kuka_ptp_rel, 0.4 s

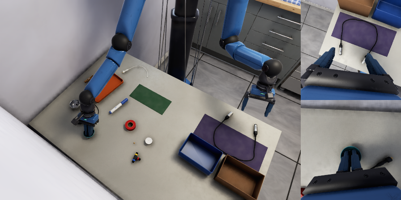R joints 27 34 42 8 -51 162, 654 -478 863, 44 -10 -89, -22 -98 0, 10. L joints 23 5 111 11 -93 141, 518 354 1003, 43 -2 -90, -29 -95 -12, 94. Torso joints 789. Base. Camera 1033 -89 1857, -52 -7 -85, -10 99 -2

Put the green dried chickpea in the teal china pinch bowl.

R: PTP_REL {A1 -0.07, A2 -0.35, A3 1.44, A4 -0.16, A5 -1.09, A6 0.29}
R: GRIP(13.4)
